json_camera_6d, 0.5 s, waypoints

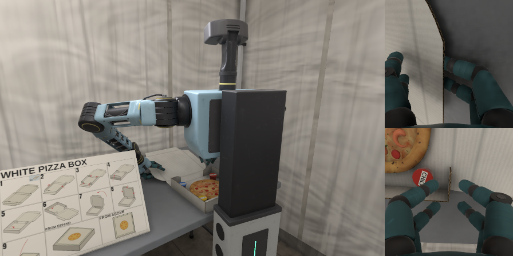R 83 181 1231, -2 97 23, -65 -19 73, 26, tips 19 -21 131, 19 21 131, -19 21 131, -19 -21 131. L -222 264 1224, 36 70 61, -73 62 -28, 43, tips 18 -11 120, 19 -70 129, -19 -71 129, -19 -5 122. Base. Camera 548, 1 -97 -23
{"right": {"position": [0.083, 0.181, 1.231], "rotation": [-0.756, 0.140, -0.640, -0.654, -0.189, 0.732], "gripper": 0.026, "thumb": [0.019, -0.021, 0.131], "index": [0.019, 0.021, 0.131], "middle": [-0.019, 0.021, 0.131], "ring": [-0.019, -0.021, 0.131]}, "left": {"position": [-0.222, 0.264, 1.224], "rotation": [0.577, 0.350, -0.738, -0.734, 0.618, -0.281], "gripper": 0.043, "thumb": [0.018, -0.011, 0.120], "index": [0.019, -0.070, 0.129], "middle": [-0.019, -0.071, 0.129], "ring": [-0.019, -0.005, 0.122]}, "base": [0.000, 0.000, 0.000]}

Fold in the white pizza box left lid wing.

{"right": {"position": [0.083, 0.171, 1.228], "rotation": [-0.756, 0.140, -0.639, -0.655, -0.184, 0.733], "gripper": 0.026, "thumb": [0.019, -0.021, 0.131], "index": [0.019, 0.021, 0.131], "middle": [-0.019, 0.021, 0.131], "ring": [-0.019, -0.021, 0.131]}, "left": {"position": [-0.221, 0.261, 1.224], "rotation": [0.563, 0.410, -0.718, -0.756, 0.607, -0.245], "gripper": 0.056, "thumb": [0.019, 0.001, 0.127], "index": [0.019, -0.070, 0.130], "middle": [-0.019, -0.070, 0.129], "ring": [-0.019, -0.005, 0.121]}, "base": [0.000, 0.000, 0.000]}
